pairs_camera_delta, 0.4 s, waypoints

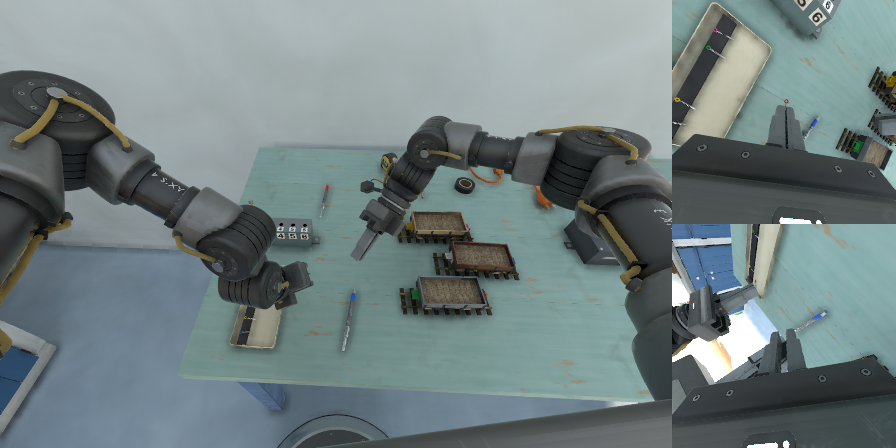R 50 66 637, -53 83 18, 48 12 87, 9. L -85 134 637, 21 22 95, 92 -38 -11, 1. Base. Head -6 50. Camera 1484, 0 -64 -76

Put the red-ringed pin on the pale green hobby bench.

R: position x=-2 y=+3 z=+0 rotation rx=-0.3 ry=+0.0 rz=+0.5 grip=+1 | L: position x=+39 y=-10 z=-3 rotation rx=+15.8 ry=+14.7 rz=+17.2 grip=-1 | base forward=+0 left=+0 turn_left=+0.0
